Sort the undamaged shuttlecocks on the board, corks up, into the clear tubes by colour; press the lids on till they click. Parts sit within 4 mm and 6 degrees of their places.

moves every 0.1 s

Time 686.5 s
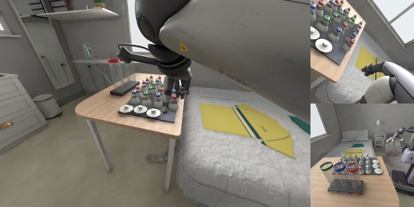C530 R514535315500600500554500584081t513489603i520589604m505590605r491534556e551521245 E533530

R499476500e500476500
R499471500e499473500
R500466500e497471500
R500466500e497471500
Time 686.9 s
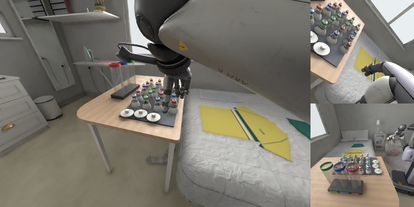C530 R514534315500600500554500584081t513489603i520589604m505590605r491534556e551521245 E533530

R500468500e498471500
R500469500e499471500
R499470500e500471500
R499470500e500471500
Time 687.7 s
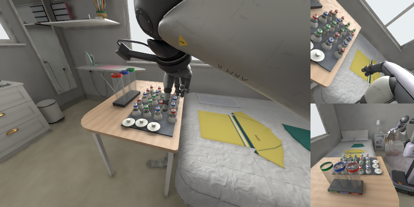C530 R514533315500600500554500584081t513489603i520589604m505590605r491534556e550521245 E533530

R500471500e500471500
R500471500e500471500
R499471499e500471500
R499471499e500471500
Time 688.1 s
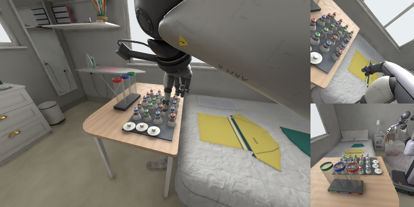C530 R514533315500600500554500584081t513489603i520589604m505590605r491534556e550520245 E533530

R499471500e500471500
R500471500e500471500
R500471500e500471500
R500471500e500471500
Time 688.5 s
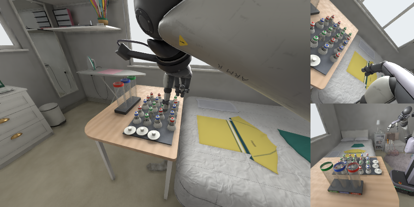C530 R514533315500600500554500584081t513489603i520589604m505590605r491534556e550520245 E533530

R500470500e500471500
R500470500e500471500
R499470500e500471500
R499471500e500471500
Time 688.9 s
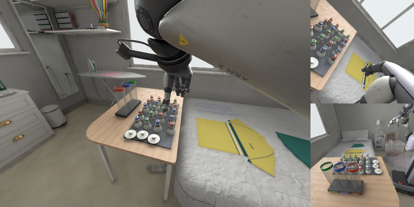C530 R514533315500600500554500584081t513489603i520589604m505590605r491534556e550520245 E533530

R499471500e500471500
R500471500e500471500
R500472500e501471500
R500471500e500471500
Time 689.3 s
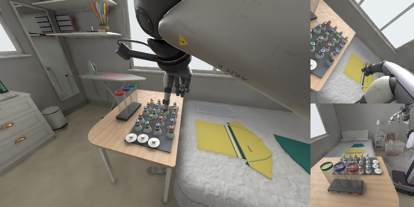C530 R514533315500600500554500584081t513489603i520589604m505590605r491534556e550520245 E533530

R499471500e500471500
R499472500e501471500
R499475500e502471500
R500479500e504473500
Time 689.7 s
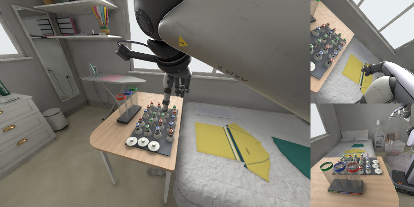C530 R514534315500600500554500584081t513489603i520589604m505590605r491534556e551521245 E533530

R500484500e503480500
R500489500e502487500
hold
hold
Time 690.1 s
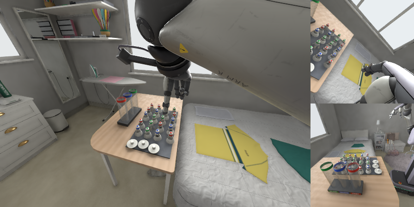C530 R514535315500600500554500584081t513489603i520589604m505590605r491534556e552521245 E533530

hold
hold
R499497500
R499492500e499493500
R499485500e500485500
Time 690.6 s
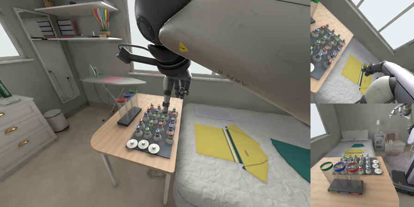C530 R514535315500600500554500584081t513489603i520589604m505590605r491534556e551521245 E533530

R499476499e500477500
R500468499e498472500
R500466500e497471500
R500467500e498471500
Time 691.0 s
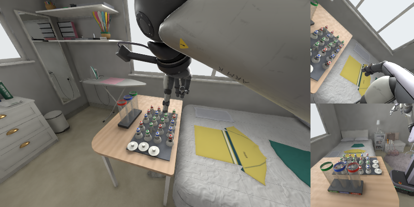C530 R514534315500600500554500584081t513489603i520589604m505590605r491534556e551521245 E533530

R499469500e499471500
R499470500e500471500
R499471500e500471500
R500471500e500471500
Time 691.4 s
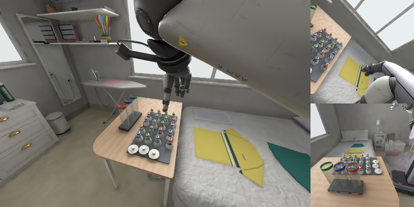C530 R514533315500600500554500584081t513489603i520589604m505590605r491534556e550521245 E533530

R500474500e502472500
R500480500e504474500
hold
hold
